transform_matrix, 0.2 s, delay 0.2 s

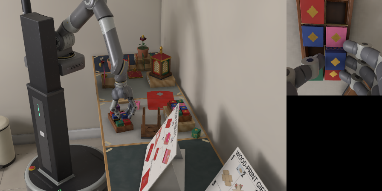R 54 -534 72, 5 -3 -100, 90 -44 6, 32, tips 0 -27 176, 30 23 177, 0 28 178, -30 21 177. Base. Camera -1174 -1859 1087, 65 62 -45, 69 -72 0
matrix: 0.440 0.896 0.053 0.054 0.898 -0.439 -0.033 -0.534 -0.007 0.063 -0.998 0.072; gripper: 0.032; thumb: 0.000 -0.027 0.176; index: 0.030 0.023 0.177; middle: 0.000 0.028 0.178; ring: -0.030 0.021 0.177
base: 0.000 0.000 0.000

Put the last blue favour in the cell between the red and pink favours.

matrix: 0.441 0.896 0.054 0.054 0.898 -0.439 -0.035 -0.534 -0.007 0.063 -0.998 0.073; gripper: 0.033; thumb: 0.000 -0.029 0.176; index: 0.030 0.025 0.177; middle: 0.000 0.030 0.178; ring: -0.030 0.023 0.177
